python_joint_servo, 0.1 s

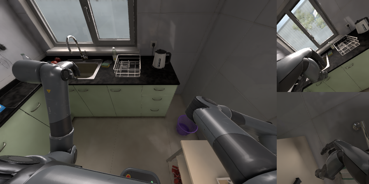R joints 73 0 123 97 -55 -16 -46, 316 -671 157, -31 -41 -86, 46 -85 24, 32, tips 17 13 124, 27 80 125, 6 43 75, -13 40 67. L joints 10 20 22 136 14 -93 9, 499 421 404, 32 10 -94, -91 -24 -34, 14, tips 16 -31 123, 25 -62 124, 6 -62 124, -13 -40 66. Torso joints 781. Base. Camera 129 13 736, 68 11 -73, 16 -99 0
right.servo_j([1.279, 0.006, 2.149, 1.685, -0.960, -0.285, -0.797])
right.gripper.move(0.032)
right.move_thumb(0.017, 0.013, 0.124)
right.move_index(0.027, 0.080, 0.125)
right.move_middle(0.006, 0.043, 0.075)
right.move_ring(-0.013, 0.040, 0.067)
left.servo_j([0.167, 0.347, 0.382, 2.370, 0.247, -1.627, 0.149])
left.gripper.move(0.014)
left.move_thumb(0.016, -0.031, 0.123)
left.move_index(0.025, -0.062, 0.124)
left.move_middle(0.006, -0.062, 0.124)
left.move_ring(-0.013, -0.040, 0.066)
torso.move(0.781)
base.move(0.000, 0.000, 0.000)

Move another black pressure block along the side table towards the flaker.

right.servo_j([1.483, 0.289, 2.491, 1.577, -1.202, 0.044, -0.903])
right.gripper.move(0.033)
right.move_thumb(0.017, 0.012, 0.123)
right.move_index(0.026, 0.080, 0.125)
left.servo_j([0.166, 0.347, 0.382, 2.372, 0.246, -1.629, 0.149])
